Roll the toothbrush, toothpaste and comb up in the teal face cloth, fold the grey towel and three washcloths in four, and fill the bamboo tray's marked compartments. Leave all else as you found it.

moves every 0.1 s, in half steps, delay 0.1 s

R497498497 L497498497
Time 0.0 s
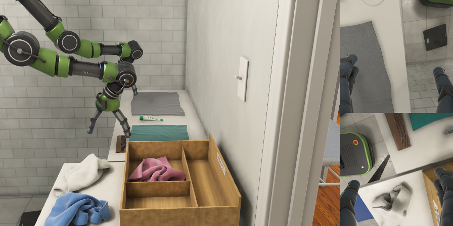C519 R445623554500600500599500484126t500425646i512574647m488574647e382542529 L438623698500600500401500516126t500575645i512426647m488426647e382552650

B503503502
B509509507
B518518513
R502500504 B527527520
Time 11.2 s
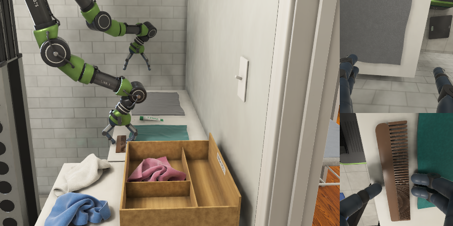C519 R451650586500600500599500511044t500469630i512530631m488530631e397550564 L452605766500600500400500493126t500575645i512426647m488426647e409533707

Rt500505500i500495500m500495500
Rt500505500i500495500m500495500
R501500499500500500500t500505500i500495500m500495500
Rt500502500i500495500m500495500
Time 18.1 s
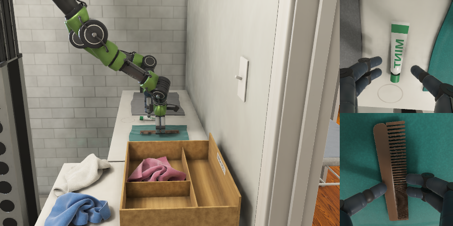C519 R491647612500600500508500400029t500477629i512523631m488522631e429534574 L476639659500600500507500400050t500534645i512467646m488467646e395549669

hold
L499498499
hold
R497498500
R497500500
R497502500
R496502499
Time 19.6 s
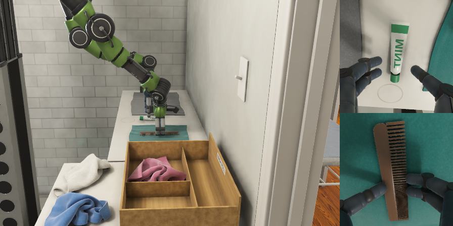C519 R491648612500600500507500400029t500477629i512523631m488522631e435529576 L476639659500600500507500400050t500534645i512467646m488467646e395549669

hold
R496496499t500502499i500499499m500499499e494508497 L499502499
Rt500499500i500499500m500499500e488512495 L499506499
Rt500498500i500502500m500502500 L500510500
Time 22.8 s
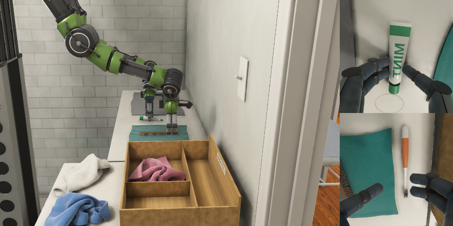C519 R503630573500600500507500400041t500471629i512529631m488529631e424539556 L476645659500600500507500400020t500519645i512481647m488482646e400547670

hold
R497498500
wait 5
R499500501
hold
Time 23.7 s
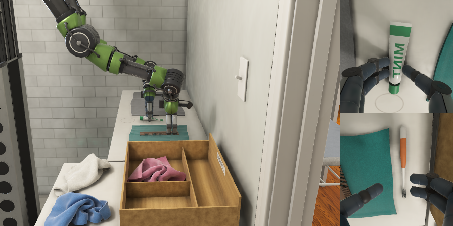C519 R503631573500600500507500400041t500471629i512529631m488529631e425539556 L476645659500600500507500400020t500518645i512481647m488482646e400547670

hold
hold
L497476497
L497456492
L499448477
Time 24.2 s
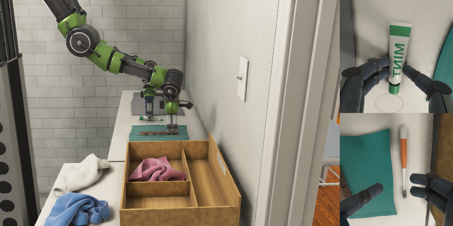C519 R503631573500600500507500400041t500471629i512529631m488529631e425539556 L476644659500600500507500400020t500518645i512481647m488482646e399547669

L501456460
L507466433
L511474407
L514482389
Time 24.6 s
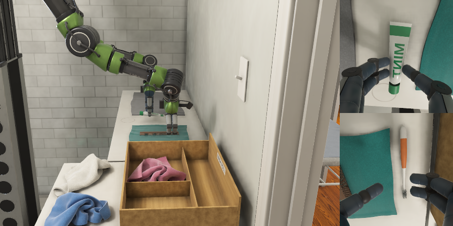C519 R503631573500600500507500400041t500471629i512529631m488529631e425539556 L477637653500600500507500400020t500518645i512481647m488482646e395549668

L516488382
L514496383
L514502386
L511508396
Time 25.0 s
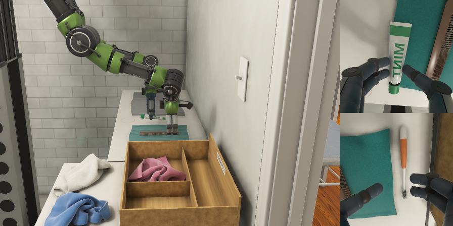C519 R503631573500600500507500400041t500471629i512529631m488529631e425539556 L480635634500600501507501400020t500518645i512481647m488482646e399547662

L510512409
L507520430
L503526452
L500520473
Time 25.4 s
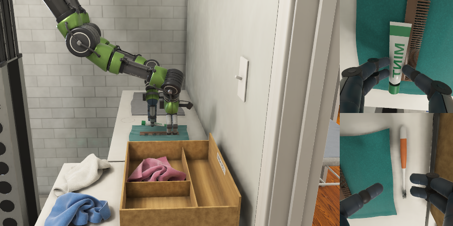C519 R503631573500600500507500400041t500471629i512529631m488529631e425539556 L482637617500600501507501400020t500518645i512481647m488482646e406544656

hold
hold
L497498500499500499500
hold
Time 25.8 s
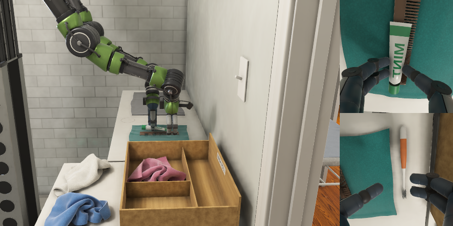C519 R503631573500600500507500400041t500471629i512529631m488529631e425539556 L483640614500600500507500400020t500518645i512481647m488482646e409543654

hold
hold
R497496500
Re500510500 L499496501e499512501
Re496522499 Le493524502
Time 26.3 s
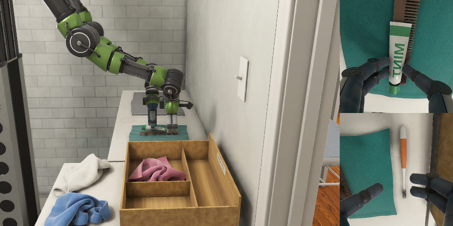C519 R503631573500600500507500400041t500471629i512529631m488529631e425539556 L483640614500600500507500400020t500518645i512481647m488482646e408543654

Re492532500 Le487534505
Re492538500 Le485538505
Re490542499 Le485544505
R499496501e490548499 Le485550505
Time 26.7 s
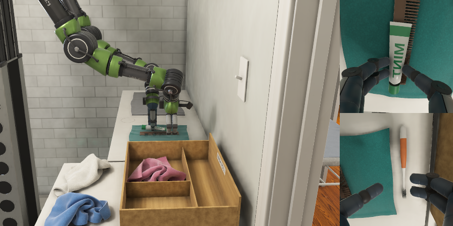C519 R503631573500600500507500400041t500471629i512529631m488529631e423544556 L483640614500600500507500400020t500518645i512481647m488482646e406548655

Re490552499 Le485554505
Re492554500 Le485556505
Re493554499 Le487556505
Re494554500 Le489556503
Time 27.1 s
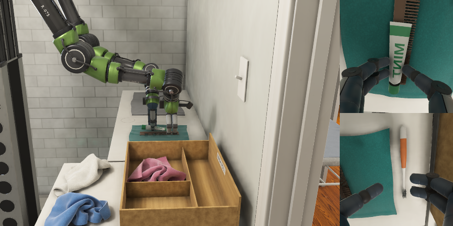C519 R503630573500600500507500400041t500471629i512529631m488529631e420553556 L483640614500600500507500400020t500518645i512481647m488482646e402557656

Re496554499 Le492556503
Re497554500 Le493554502
Re500552500 Le496554502
Re501552499 Le496554502
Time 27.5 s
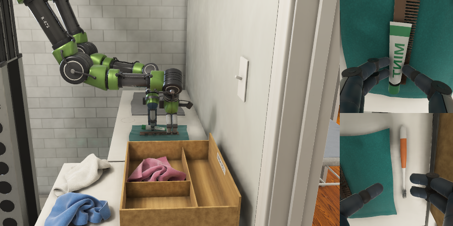C519 R503630573501600500507500400041t500471629i512529631m488529631e418563556 L483640614500600500507500400020t500518645i512481647m488482646e400567657

Re503552500 Lt500494498i500508497m500507498e499554501
Re503552500 Le499554501
R497500500e506548500 Le500550500
Re506540500 L497500500e503544500
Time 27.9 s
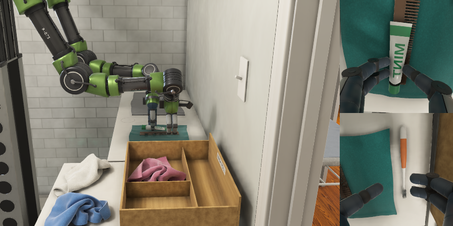C519 R503630573501600500507500400041t500471629i512529631m488529631e417572556 L483640614500600500507500400020t500519645i512481646m488482646e399576657

Re506532500 Le503534500
Re506524500 Le504526498
L499500501
Re506510500 Le504512498
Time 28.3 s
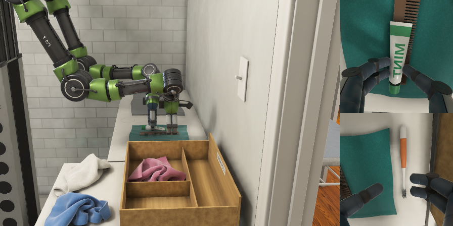C519 R503630573500600500507500400041t500471629i512529631m488529631e417579556 L482640614500600500507500400020t500519645i512482646m488482646e398583657

hold
hold
hold
hold
R508510497500502500500t500504501i500495500m500495500
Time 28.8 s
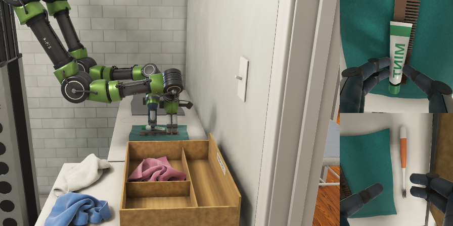C519 R503630573500600500507500400041t500471629i512529631m488529631e417580556 L483640614500600500507500400020t500519645i512482646m488482646e398584657

R519520491500504500500
R528532487500506500500t500505500i500495500m500495500 L499502501
R530540484500506500500t500501500i500499500m500499500
R528546485t500503498i500498499m500498499 L499504501
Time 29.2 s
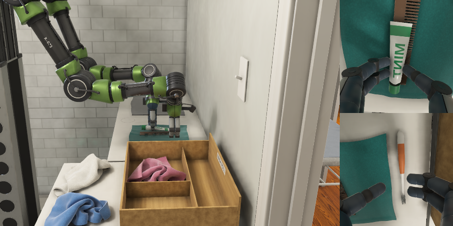C519 R506634571500600500505500400031t500475630i512524631m488524631e420579556 L483640614500600500507500400020t500519645i512482646m488482646e398584657

R526548486500504500500t500502500i500497500m500497500 L497504500
R519546491t500502499i500498499m500498499 L497506500
R512538492t500504499i500497499m500497499 L497506500
R506526497t500501500i500499500m500499500
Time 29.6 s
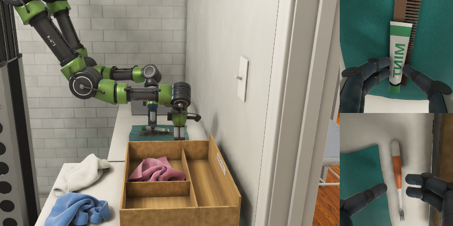C519 R511643569499600500503500400027t500477629i512522630m488522630e425576555 L483641614500600500507500400020t500519645i512482646m488482646e398584657

Rt500502500i500498500m500498500 L499502501
Rt500499501i500500501m500500501
hold
R497498500
hold
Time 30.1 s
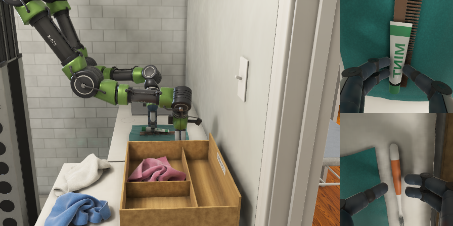C519 R512645569500600500503500400025t500478629i512521631m488521631e427575554 L483642614500600500507500400020t500519645i512482646m488482646e398584657

hold
hold
L496498502
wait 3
L499500501
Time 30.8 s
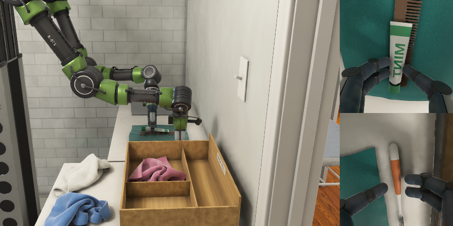C519 R512645569500600500503500400025t500478629i512521631m488521631e427575554 L482642614500600500507500400020t500519645i512482646m488482646e398584657

L499502501
L499502501
L499504501
hold
L497504500
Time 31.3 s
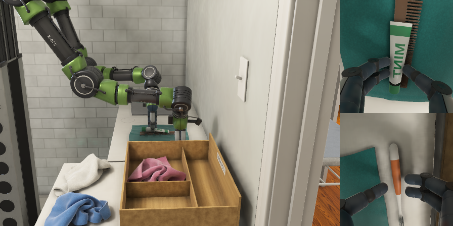C519 R512645569500600500503500400025t500478629i512521631m488521631e427575554 L483642614500600500507500400020t500519645i512482646m488482646e398584657

L497504500
L497504500
L497504500
L499506501
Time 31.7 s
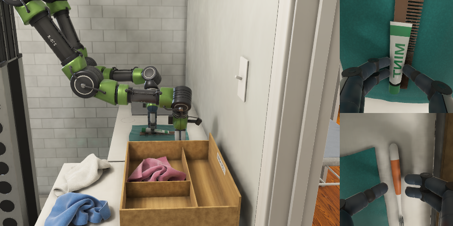C519 R512645569500600500503500400025t500478629i512521631m488521631e427575554 L482643614500600500507500400020t500519645i512482646m488482646e398584657

L499506501i500506498
L499498501
hold
hold
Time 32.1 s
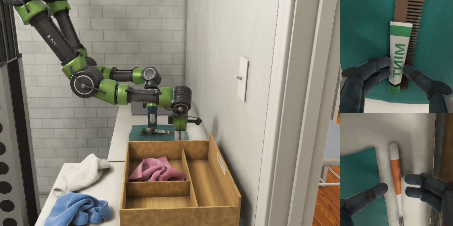C519 R511645569500600500503500400025t500478629i512521631m488521631e427575554 L483643614500600500507500400020t500519645i512482646m488482646e398584657

hold
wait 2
R497500500 Lt500495499i500505499m500505499
R497504500 Lt500498500i500502500m500502500
R497508500 Lt500501500i500499500m500499500
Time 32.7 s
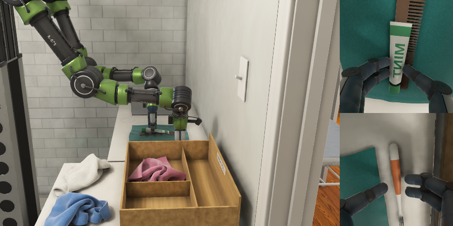C519 R512645569500600500503500400025t500478629i512521631m488521631e427575554 L483643614500600500507500400020t500519645i512482646m488482646e398584657

R499508501 L497498500t500502500i500498500m500498500
R499508501 Lt500503500i500497500m500496500
R497508500 Lt500504500i500495500m500495500
R497508500 Lt500505500m500495500
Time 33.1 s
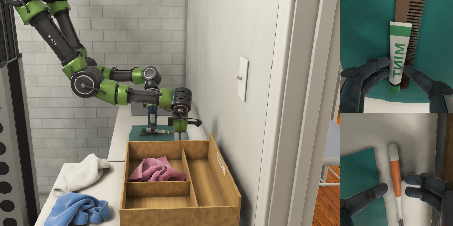C519 R512647569500600500503500400025t500478629i512521631m488521631e427575554 L482643614500600500507500400025t500522646i512479647m488480647e398584657

R497508500 L499496501m500496500
R497504500499498499500 Li500498500
hold
hold
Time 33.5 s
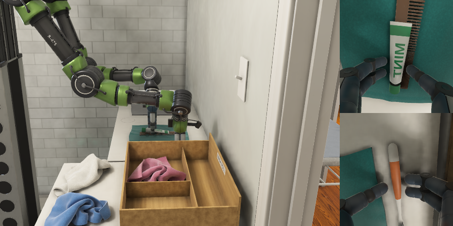C519 R511648568500600500503500400025t500478629i512521631m488521631e427575554 L482643614500600500507500400034t500526646i512475647m488475647e398584657

R499498501
hold
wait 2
L497476500
L496452502
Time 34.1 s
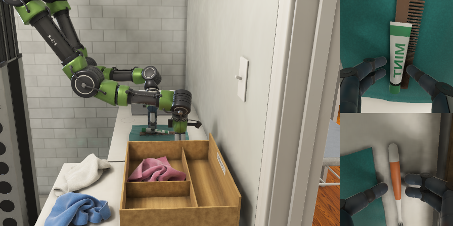C519 R512649569500600500504499400025t500478629i512521631m488521631e427575554 L482643614500600500507500400035t500527646i512475647m488475647e398584657

L491442513
L480446531
L463458561
L448470587
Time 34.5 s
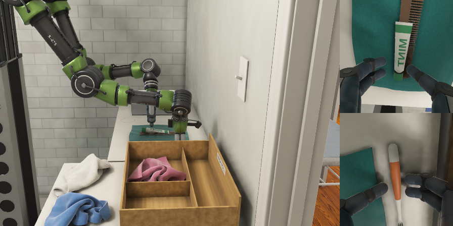C519 R512649568500600500504500400025t500478629i512521631m488521631e427575554 L481634617501600500507500400035t500527646i512475647m488475647e397585658

L442486596
L445500590
L453514576
L460522561
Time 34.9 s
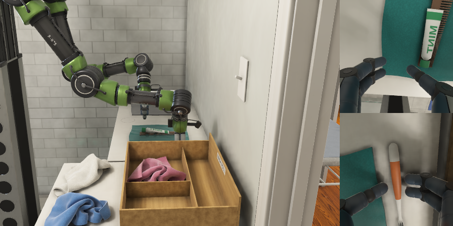C519 R511648569500600500504500400025t500478629i512521631m488521631e427575554 L472632632501600499507499400035t500527646i512475647m488475647e386588663

L474518538
hold
hold
hold
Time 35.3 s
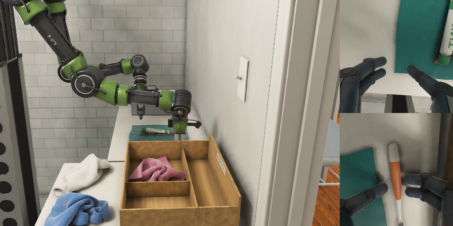C519 R512649569500600499504499400025t500478629i512521631m488521631e427575554 L468634639500600500507500400035t500527646i512475647m488475647e381589665

hold
L499498501
R497500500
R497502500
R497504500
R497504500
R499504501
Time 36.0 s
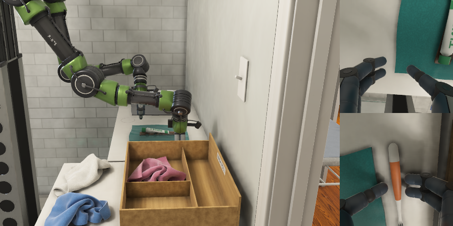C519 R511649569500600499504499400025t500478629i512521631m488521631e427575554 L468634639500600500507500400035t500527646i512475647m488475647e381589665

R499504501
R499504501
hold
R499502499
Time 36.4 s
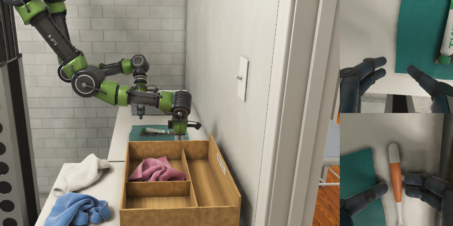C519 R511650569500600500504500400025t500479629i512521631m488521631e428574554 L468634639500600500507500400035t500527646i512475647m488475647e381589665

R499498499t500499501
hold
Rt500499501
Rt500499501
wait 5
R497502500
hold
Rt500499501
hold
hold
Rt500504500i500495500m500495500
R497500500t500505500
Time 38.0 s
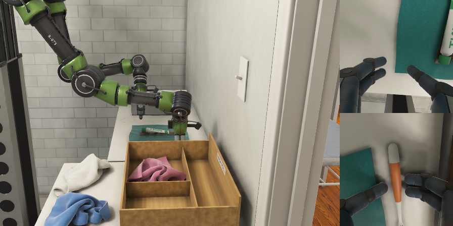C519 R512650569500600500504500400025t500478629i512521631m488521631e428574554 L467634639500600500507500400035t500527646i512475647m488475647e381589665

Rt500505500i500495500m500495500
Rt500505500i500495500m500495500
Rt500505500i500495500m500495500
Rt500504500i500495500m500495500
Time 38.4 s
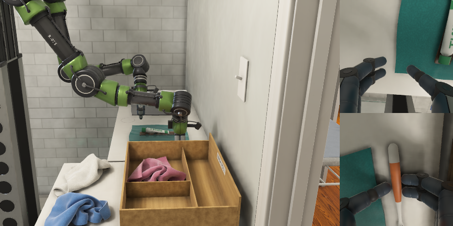C519 R511650569500600500504500400014t500484629i512515631m488515631e428574554 L468634639500600500507500400035t500527646i512475647m488475647e381589665

Rt500499501i500500499m500498500
Rt500501499i500498499m500499499
Rt500504498i500497498m500498498
hold
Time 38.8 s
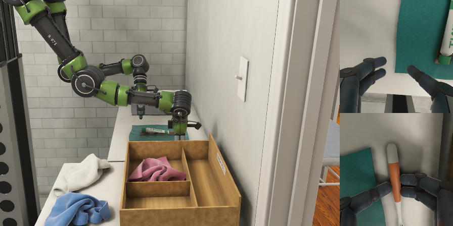C519 R511650568500600500504500400011t500485629i512514631m488513631e428574554 L468634639500600500507500400035t500527646i512475647m488475647e381589665

Rt500504498m500497498
R499500501i500496498
hold
Rm500497499
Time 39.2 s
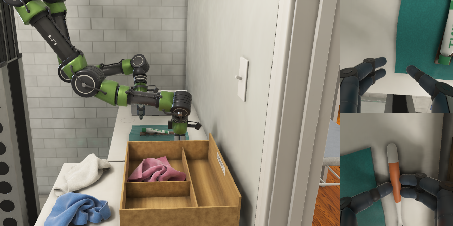C519 R511650569500600499504499400009t500486629i512513631m488512630e428574554 L468634639500600500507500400035t500527646i512475647m488475647e381589665

hold
R497500500
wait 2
R497494500
R497486500
R497478500
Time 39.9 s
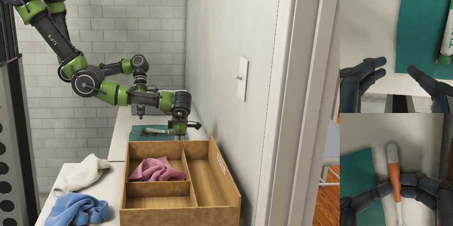C519 R511650569500600499504499400009t500486629i512513630m488512630e428574554 L468634639500600500507500400035t500527646i512475647m488475647e381589665

R500476500
R500474500
R497474500
R497474500
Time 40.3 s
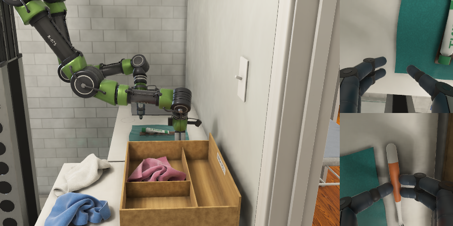C519 R512646569500600499504499400008t500487628i512512630m488512630e427575555 L468634639500600500507500400035t500527646i512475647m488475647e381589665

R497476500
hold
hold
R499496501
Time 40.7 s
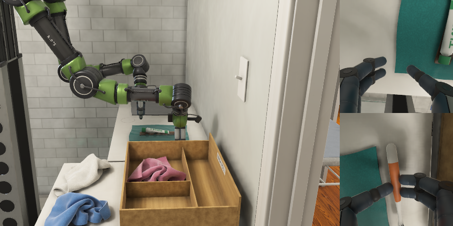C519 R511643569500600499504499400008t500487628i512512630m488512630e426575555 L468634639500600500507500400035t500527646i512475647m488475647e381589665

hold
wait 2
R492488520
R489478542
R483472566503500500500
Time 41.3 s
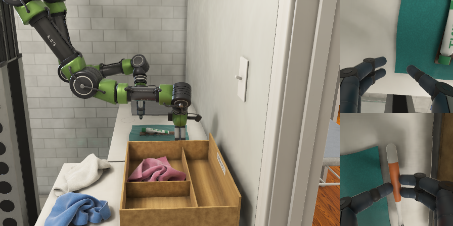C519 R511642570500600500504500400008t500487628i512512630m488512630e426576555 L468634639500600500507500400035t500527646i512475647m488475647e381589665

R478472580
R473480595
R468488603
R466496609
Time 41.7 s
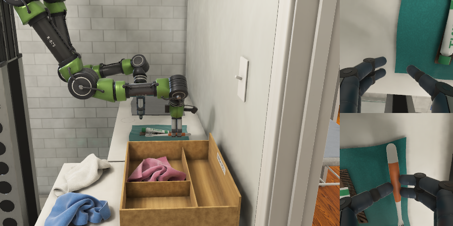C519 R508638584500600500504500400008t500487628i512512630m488512630e422578559 L468634639500600500507500400035t500527646i512475647m488475647e381589665

R463500609
R464506602
R466512591
R474528568
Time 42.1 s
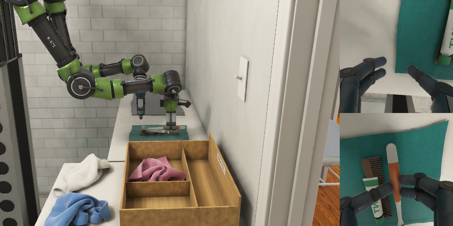C519 R501638604500600500504500400008t500487628i512512630m488512630e418580566 L468634639500600500507500400035t500527646i512475647m488475647e381589665

R482540543
R490534520
hold
hold
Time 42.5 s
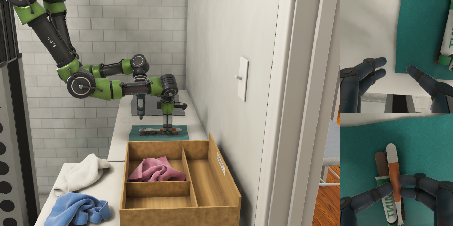C519 R499644610500600500504500400008t500487628i512512630m488512630e417580568 L468634639500600500507500400035t500527646i512475647m488475647e381589665

hold
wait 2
R500500500
R500502500
R500504500
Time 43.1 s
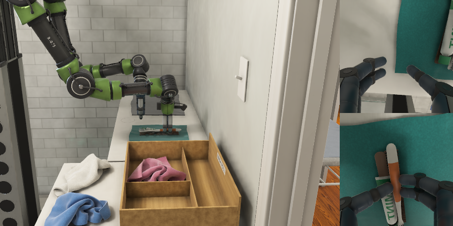C519 R499644610500600501504501400008t500487628i512512630m488512630e417580568 L468634639500600500507500400035t500527646i512475647m488475647e381589665

R497504500
R497504500
R497504500
R497504500
